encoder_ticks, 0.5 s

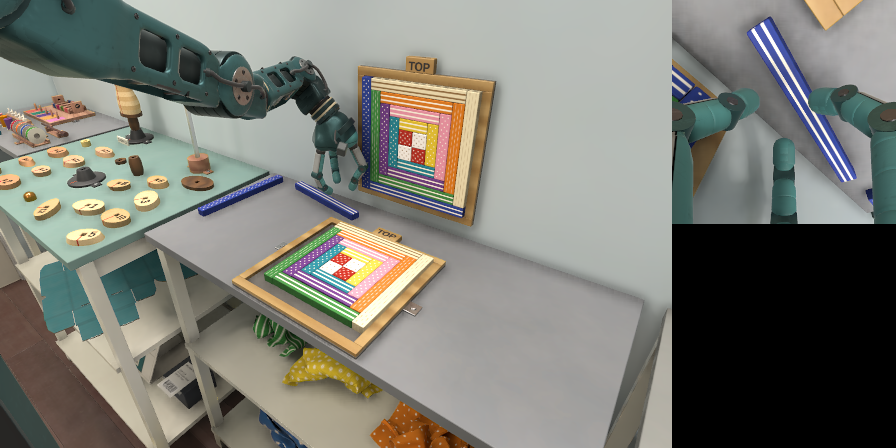R joints -47 56 31 -43 -85 -87, 532 369 64, 7 1 -100, -74 67 -4, 43, tips 0 -30 152, 26 15 153, -26 15 153. Torso joints 663. Base. Camera 216 -421 472, 31 80 -52, 93 -38 -3
1511,2690,2404,1564,1076,1064,43,0,-30,152,26,15,153,-26,15,153,663,0,0,2048

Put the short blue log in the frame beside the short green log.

1511,2685,2430,1565,1060,1049,42,0,-29,152,25,15,153,-25,15,153,628,0,0,2048
